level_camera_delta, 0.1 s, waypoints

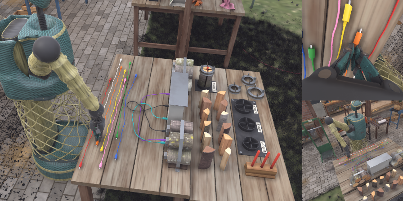R -260 1388 1159, -1 100 -2, -99 -1 11, 5. Base. Camera 1405, 3 68 74, 100 -5 0

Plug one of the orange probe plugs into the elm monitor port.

R500496500500500500495 B500500500
